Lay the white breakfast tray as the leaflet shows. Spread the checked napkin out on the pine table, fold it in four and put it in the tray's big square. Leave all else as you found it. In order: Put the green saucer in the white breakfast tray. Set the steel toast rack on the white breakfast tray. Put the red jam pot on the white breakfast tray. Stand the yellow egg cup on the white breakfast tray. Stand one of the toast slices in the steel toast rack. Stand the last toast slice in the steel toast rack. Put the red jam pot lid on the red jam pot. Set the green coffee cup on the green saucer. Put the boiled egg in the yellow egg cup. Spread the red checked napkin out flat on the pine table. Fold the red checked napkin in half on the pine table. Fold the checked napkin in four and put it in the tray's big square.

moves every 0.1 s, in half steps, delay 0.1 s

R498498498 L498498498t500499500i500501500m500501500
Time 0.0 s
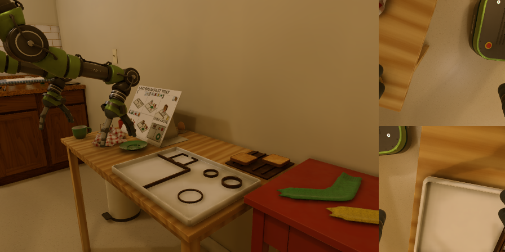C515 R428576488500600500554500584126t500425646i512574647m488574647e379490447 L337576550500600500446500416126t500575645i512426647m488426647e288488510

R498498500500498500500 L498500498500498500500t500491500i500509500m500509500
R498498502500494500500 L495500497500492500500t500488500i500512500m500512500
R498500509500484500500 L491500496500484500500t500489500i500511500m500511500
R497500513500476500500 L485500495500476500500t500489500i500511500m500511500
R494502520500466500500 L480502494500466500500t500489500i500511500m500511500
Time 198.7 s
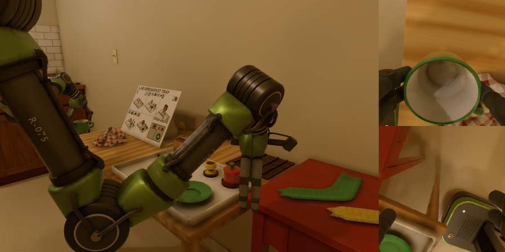C515 R531572379500600500473499404106t500438645i512561647m488561646e458567349 L354584580500600500569500572067t500544645i512460646m488459647e346548481

L582462383498522498500
L582466383498522498500
L584468383498524498500
L586472382498524500500
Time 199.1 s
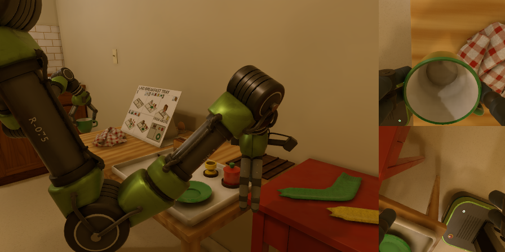C515 R531572379500600500473499404106t500438645i512561647m488561646e458567349 L368577560500600501578500563067t500544645i512460646m488459647e351556470

L587474384498524500500
L589476384498522500500
L589478386500522498500
L591480387500522498500
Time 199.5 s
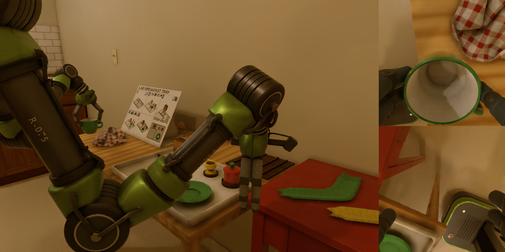C515 R531572379500600500473499404106t500438645i512561647m488561646e458567349 L381573541499600501585500552067t500544645i512460646m488459647e355562459

L592482389500524498500
L594484389498524500500
L594486391498524500500
L596490391498524500500
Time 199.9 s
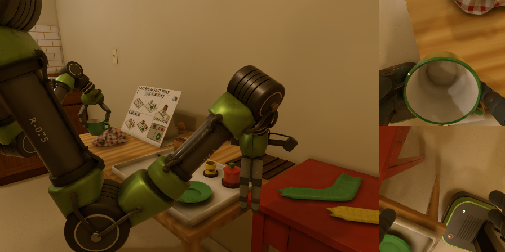C515 R531572379500600500473500404106t500438645i512561647m488561646e458567349 L396570524500600501591500541067t500544645i512460646m488459647e359566450

L596490393498522498500
L599494394498522498500
L599494396500522498500
L602496398500524498500
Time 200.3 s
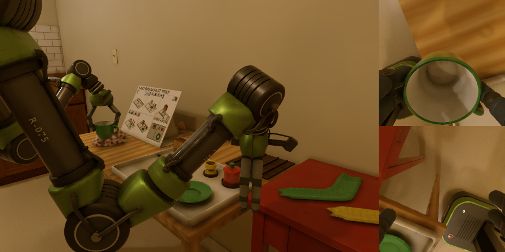C515 R531572379500600500473500404106t500438645i512561647m488561646e458567349 L411569506499600500596501529067t500544645i512460646m488459647e362567442

L602498400500524498500
L602500402500524498500
L604504401498522498500
L605506403498522500500
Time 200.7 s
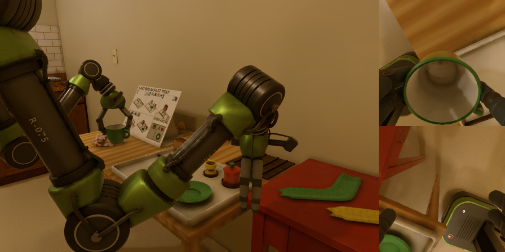C515 R531572379500600500473500404106t500438645i512561647m488561646e458567349 L427569490500600501599500516067t500544645i512460646m488459647e366568437

L607506403500522498500
L608508407500522498500
L608510407500522498500
L608514409500522498500
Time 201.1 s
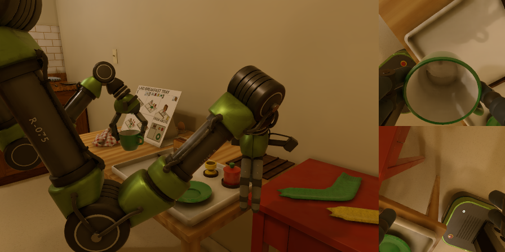C515 R531572379500600500473500404106t500438645i512561647m488561646e458567349 L444570474499600500600501504067t500544645i512460646m488459647e371567434

L610516408500524498500
L610518410500524498500
L611520412500522498500
L609524414500522498500
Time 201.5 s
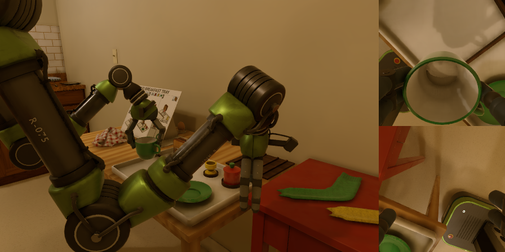C515 R531572379500600500473500404106t500438645i512561647m488561646e458567349 L462573460500600500600501491067t500544645i512460646m488459647e379565432

L609526414500522498500
L610530416500522498500
L608534419500522498500
L599540427500520498500
